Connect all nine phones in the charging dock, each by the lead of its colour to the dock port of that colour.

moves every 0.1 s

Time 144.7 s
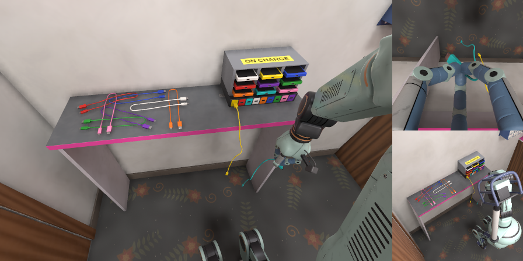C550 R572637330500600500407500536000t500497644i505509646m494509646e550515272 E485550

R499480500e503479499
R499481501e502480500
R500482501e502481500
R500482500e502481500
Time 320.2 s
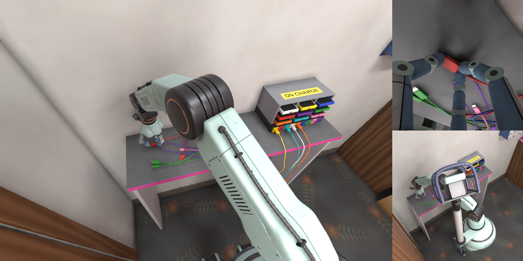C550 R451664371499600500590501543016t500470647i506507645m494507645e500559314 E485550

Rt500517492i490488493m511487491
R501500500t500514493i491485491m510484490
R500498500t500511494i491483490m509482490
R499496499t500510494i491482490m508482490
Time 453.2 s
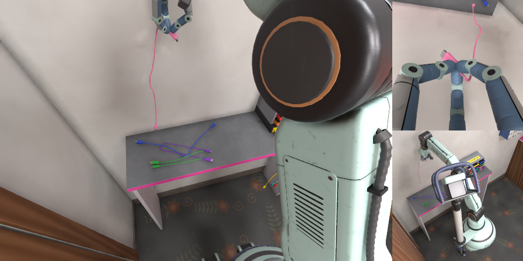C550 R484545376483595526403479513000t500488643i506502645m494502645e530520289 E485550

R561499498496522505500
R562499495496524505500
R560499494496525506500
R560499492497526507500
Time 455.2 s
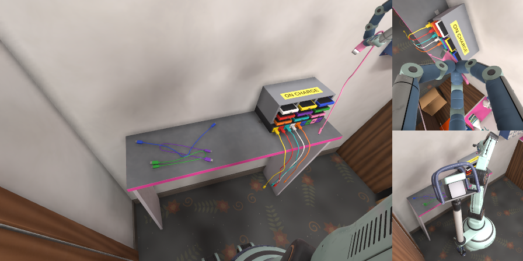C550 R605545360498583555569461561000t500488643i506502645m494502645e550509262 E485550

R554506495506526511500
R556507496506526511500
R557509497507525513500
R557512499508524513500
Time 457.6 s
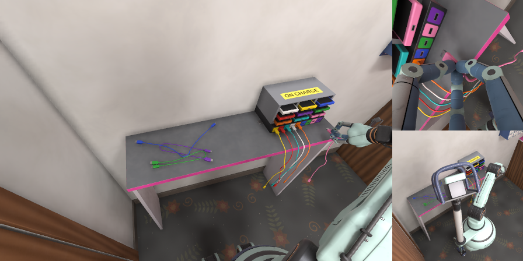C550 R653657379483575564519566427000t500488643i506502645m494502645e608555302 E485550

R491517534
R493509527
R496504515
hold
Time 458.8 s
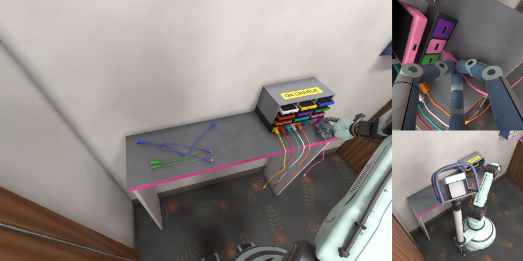C550 R650662390483574565519567429000t500488643i506502645m494502645e608562308 E485550

hold
hold
hold
hold
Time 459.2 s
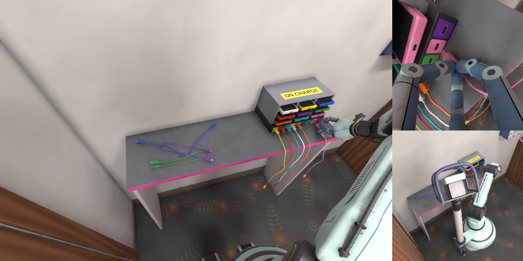C550 R650662390483574565519567429000t500488643i506502645m494502645e608562308 E485550

hold
hold
hold
hold
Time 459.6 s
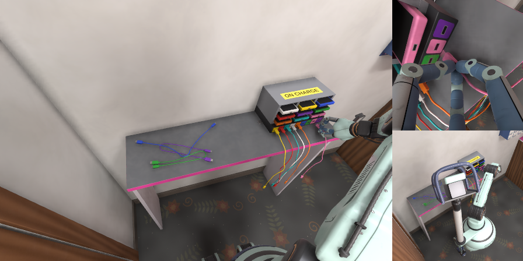C550 R650662390483574565519567429000t500488643i506502645m494502645e608562308 E485550

hold
hold
hold
R499501503502500499500
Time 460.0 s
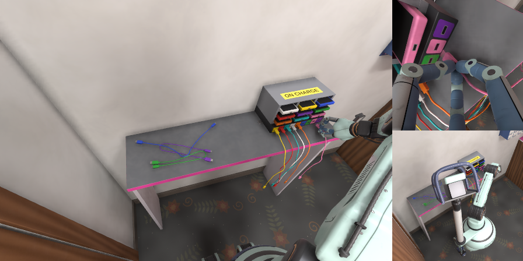C550 R650662390483574565519567429000t500488643i506502645m494502645e608562308 E485550

R498501506504501499500
R497501507
R498500506
R499500504
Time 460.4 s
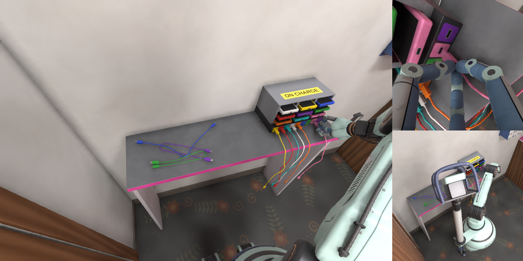C550 R650662393484572568519570431000t500488643i506502645m494502645e608563309 E485550

R499500503
R499500504
R499500504
R499500503
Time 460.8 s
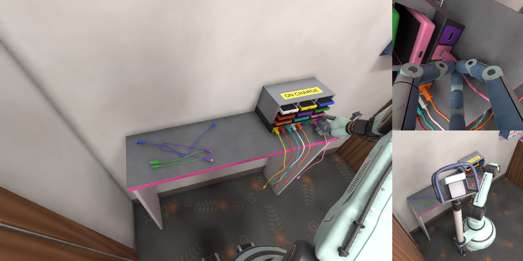C550 R649662394484572568519570431000t500488643i506502645m494502645e607563309 E485550

R499500504
hold
R499500503
Rt500503504
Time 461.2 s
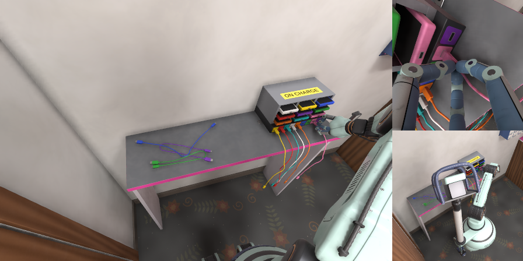C550 R649662395484572568519570431000t500488643i506502645m494502645e607563310 E485550

Rt500508502m507489493
Rt500508502
Rt500509501
Rm508486491
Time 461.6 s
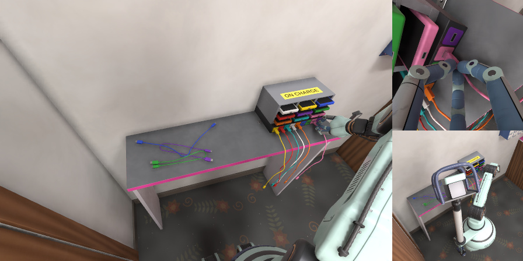C550 R649661395484571568518570431002t500489648i506505646m494505646e607563310 E485550

Ri491489492
R498504504
R498504506
R498504507
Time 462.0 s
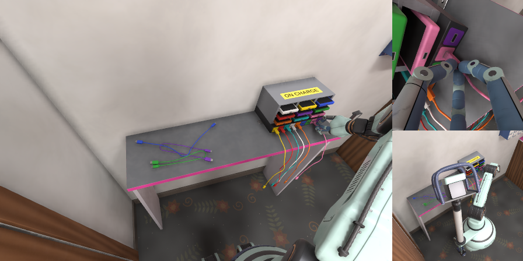C550 R649661396484571569518570431003t500491649i506507647m493507647e607563310 E485550

R497504508
R497504509
R497505509
hold
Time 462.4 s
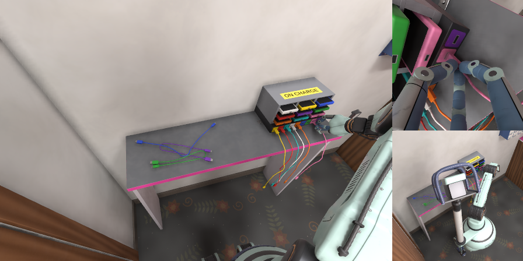C550 R649661397484571568519570431003t500492649i506508647m493508647e607564311 E485550

hold
hold
R497504509
R497504510
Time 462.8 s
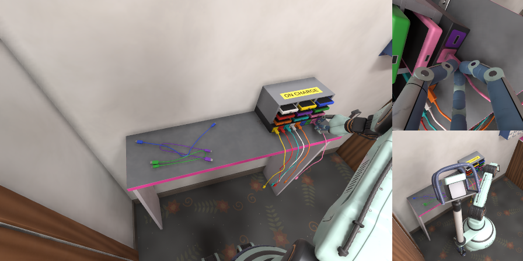C550 R649661397484571568519570431003t500492649i506508647m493508647e607564311 E485550

R496505512
R497505510
R497505510
R497505510
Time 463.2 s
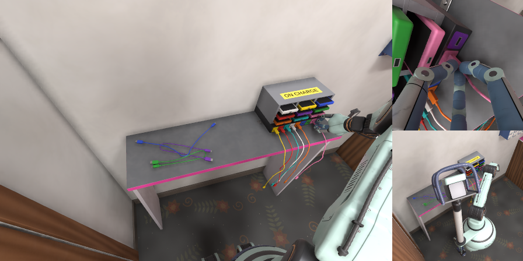C550 R649661398484571568518570431003t500492649i506508647m493508647e607564311 E485550

R497505510
hold
hold
R498505508
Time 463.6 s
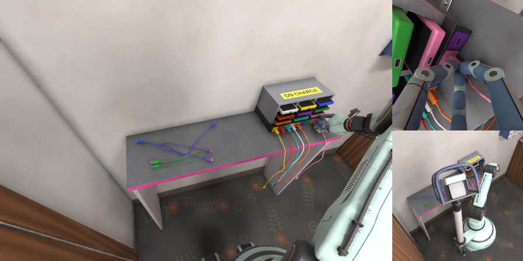C550 R649661398484572568519570431003t500492648i506508647m493508647e607564311 E485550

R499505504
R499505503
R499505503500500500500
hold
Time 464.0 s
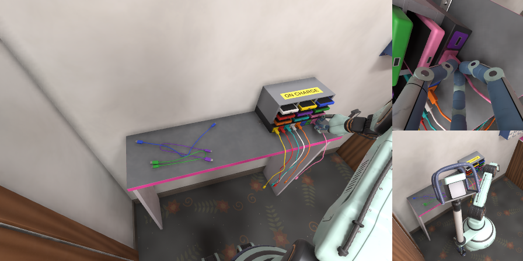C550 R649661397484571569519570432003t500492649i506508647m493508647e607564311 E485550

hold
Rt500491500i507504500m494503500
Rt500491499m493504500
Rt500491498i507504499m493504499
Rt500491498i508505500m492505500
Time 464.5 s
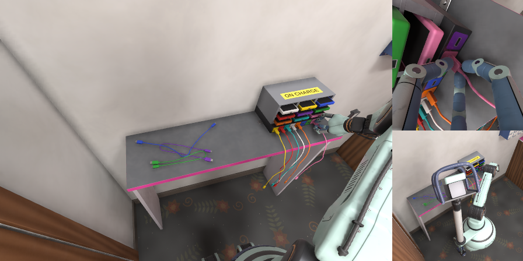C550 R649662398484571568519570431015t500483647i511511646m489510645e607564310 E485550

Rt500492501i505503501m491504502
Rt500496502i500500501m496501502
Rt500499502i497497501m501497501
Rt500501502m505496500
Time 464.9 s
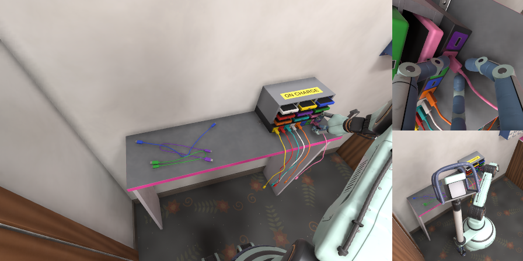C550 R648662398484571568519570431025t500479648i514512647m483512647e607564311 E485550

hold
hold
Ri499499500
Rt500498500m502499500
R499499499t500497499m503499500
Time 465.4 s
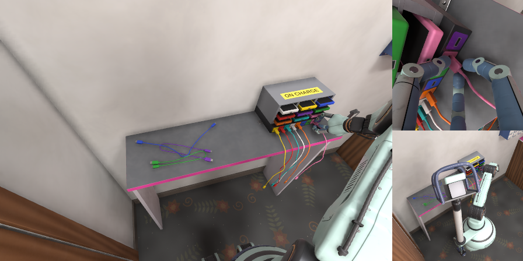C550 R648662398484571568518570431019t500480649i512510647m487510647e607564311 E485550

R499493491t500496497i499499499m504498499
R496486482499499500500t500498499i498498499
R481485478498496500500t500500499i499498499m500499499
R463489478497492499500t500502500i500499499m498500500
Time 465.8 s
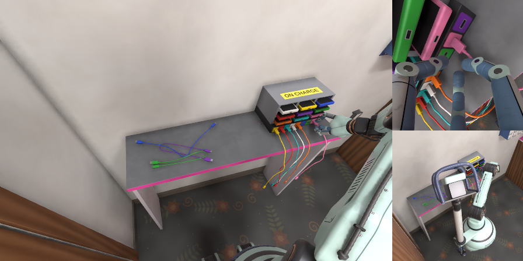C550 R642657390482573566522569431018t500477647i512508646m490508646e604557308 E485550

R449493479496490499500i501500500m497500501
R443496480495488499500
R439498482495486498500
R439498484494486498500i501500500m499500500
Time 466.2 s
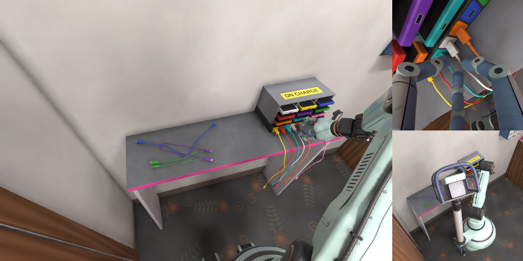C550 R617656381473577557536563432018t500479647i513508646m487508647e593544306 E485550

R438498487494485498500
R437499488494484497500
R437499489494483497500
R437499490494483496500
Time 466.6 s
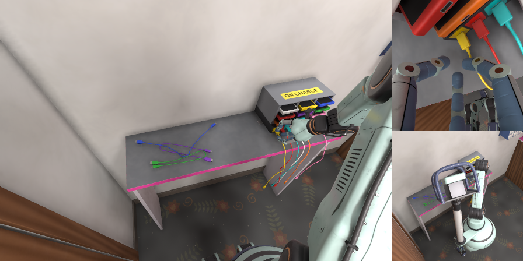C550 R590655376465583543554555437019t500479647i513508646m487508647e580536306 E485550

R437499491494483496500
R437499492494482495500
R437498493494482495500
R437498493495482495500
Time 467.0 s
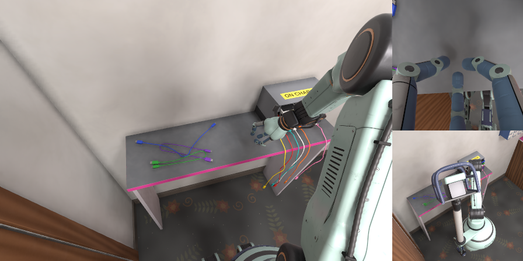C550 R562655372464589527574545450019t500479647i513508646m487508647e566531306 E485550

R437499493496481494500
R438499494496481494500
R437499495496482494500
R437498496497482493500
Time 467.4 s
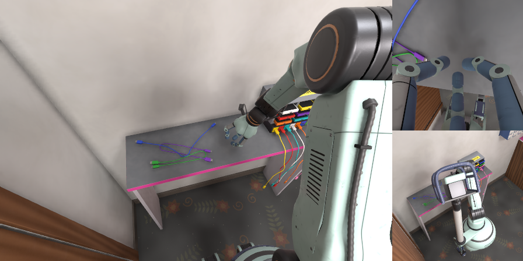C550 R534655368468594512589534470019t500479647i513508646m487508647e551529306 E485550

R437498495498482493500
R437499495498482494500
R436500496498482494500
R437499497499482493500
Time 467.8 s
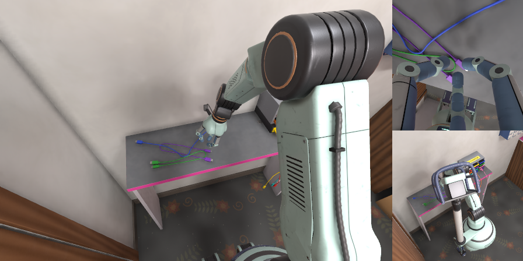C550 R506654366477597501597523495019t500479647i513508646m487508647e537531307 E485550

R436499497500483493500
R437499498501484494500
R436499499501484495500
R437500500501485495500
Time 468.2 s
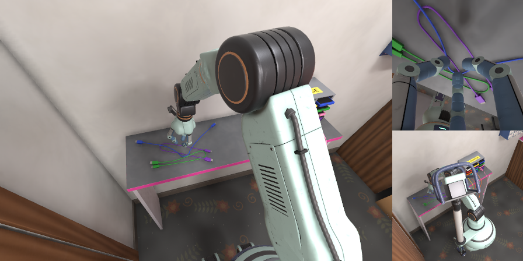C550 R479654365487599498597513520019t500479647i513508646m487508647e521536308 E485550

R437500501501486494500
R436500502501486495500
R437500503502487496500
R437501504502488496500
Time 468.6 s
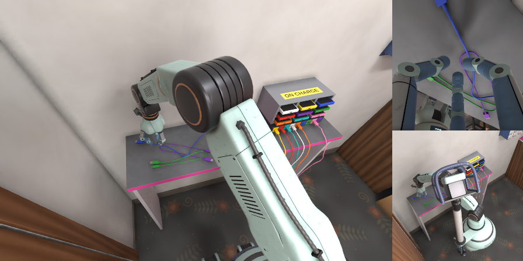C550 R451653366496600498592504540019t500479647i513508646m487508647e505548309 E485550

R442504504502489497500
R452507504502492498500
R468512503501495499500
R483516502501497500500
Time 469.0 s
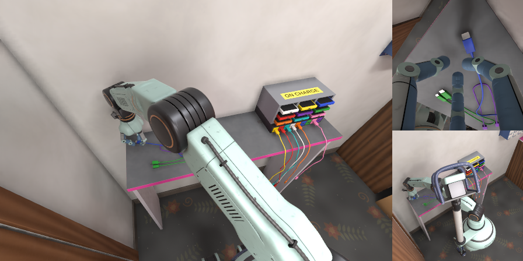C550 R433658367500600499587500549019t500479647i513508646m487508647e492564310 E485550

R493511501
R498504500
hold
hold
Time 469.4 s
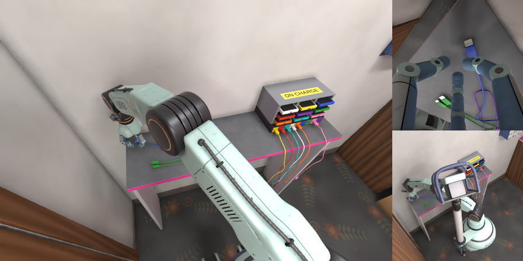C550 R432660367500600500587500550019t500479647i513508646m487508647e490567310 E485550

Rt500489500i508505500
Ri509505500
Ri510505501
Ri511506501
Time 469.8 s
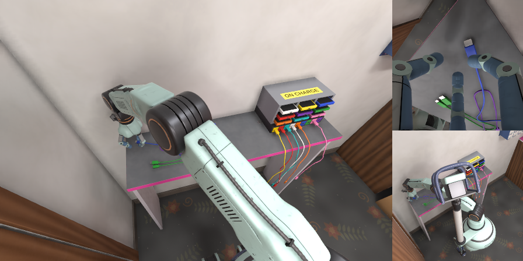C550 R432659367500600500587500550033t500468647i523513647m487508647e490567310 E485550

Ri511506501
Ri511507501
Ri511507500
Ri511506499
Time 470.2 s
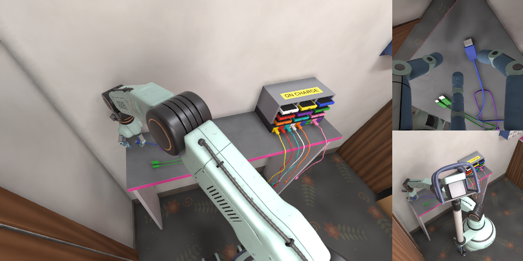C550 R432659367500600500587500550044t500468647i536521648m487508647e490567310 E485550

Ri509505499
Ri506503499
hold
hold
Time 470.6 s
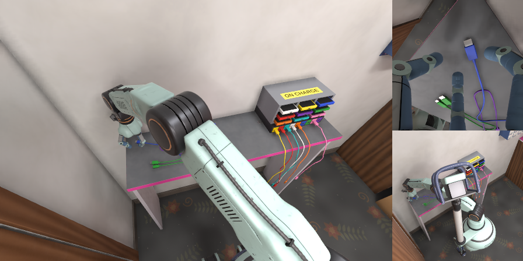C550 R432659367500600500587500550049t500468647i543525647m487508647e490567310 E485550

R501505499
R501510497
R501511498
R501509499
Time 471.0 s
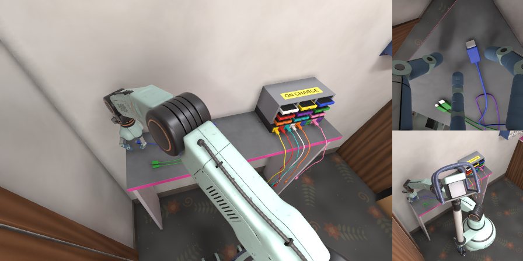C550 R432663366500600500587500550049t500468647i544525647m487508647e490568311 E485550

R501507500
R500504499
R499502496
R499500492
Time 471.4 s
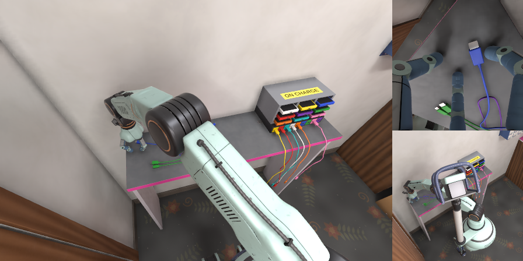C550 R432665365500600500587500550049t500468647i544525647m487508647e490568310 E485550

R499500490
R500500489
R500500489
R500500489
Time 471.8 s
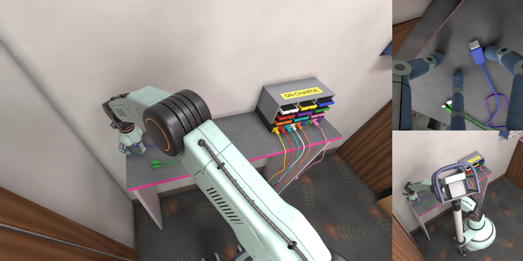C550 R432665360500600500587500550050t500468647i544525647m487508647e490564309 E485550

R500500488
R501500488
R502500489
R501499491
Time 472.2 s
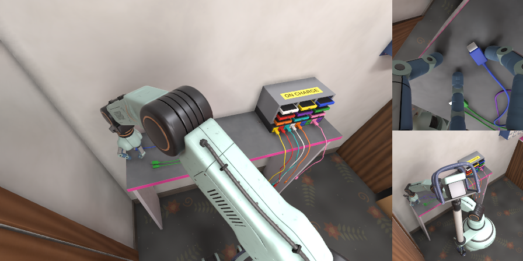C550 R433665356500600500587500550050t500468647i544525647m487508647e490561306 E485550

R500496496
R500492500
R499488501
R499486501
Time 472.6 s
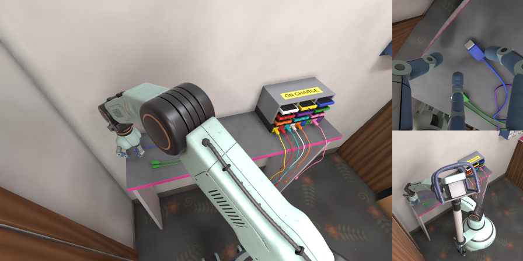C550 R432661355500600500587500550050t500468647i544525647m487508647e491558305 E485550

R500491501
hold
R500500500
hold
Ri492495500
